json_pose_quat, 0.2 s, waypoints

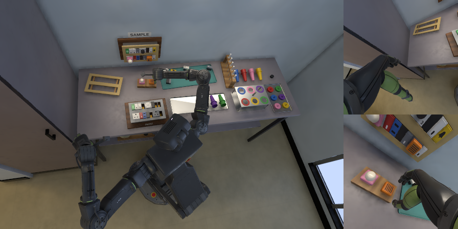R 559 -281 87, -1 -1 -100, 81 -59 0, 55, tips 15 11 125, 23 82 126, 7 82 125, -10 41 66, -22 39 59. L 303 357 305, 0 0 -100, -100 0 0, 96, tips 15 12 123, 21 -106 124, 4 -106 125, -13 -107 122, -28 -104 102. Base. Camera -131 301 1377, 26 -35 -90, -63 -77 11
{"right": {"position": [0.559, -0.281, 0.087], "rotation": [0.000, 0.890, 0.455, -0.005], "gripper": 0.055, "thumb": [0.015, 0.011, 0.125], "index": [0.023, 0.082, 0.126], "middle": [0.007, 0.082, 0.125], "ring": [-0.010, 0.041, 0.066], "little": [-0.022, 0.039, 0.059]}, "left": {"position": [0.303, 0.357, 0.305], "rotation": [0.001, 0.707, -0.707, 0.000], "gripper": 0.096, "thumb": [0.015, 0.012, 0.123], "index": [0.021, -0.106, 0.124], "middle": [0.004, -0.106, 0.125], "ring": [-0.013, -0.107, 0.122], "little": [-0.028, -0.104, 0.102]}, "base": [0.000, 0.000, 0.000]}

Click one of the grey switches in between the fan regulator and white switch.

{"right": {"position": [0.563, -0.285, 0.071], "rotation": [0.003, 0.891, 0.454, -0.003], "gripper": 0.056, "ring": [-0.010, 0.041, 0.065], "little": [-0.021, 0.039, 0.060]}, "left": {"position": [0.302, 0.358, 0.305]}}
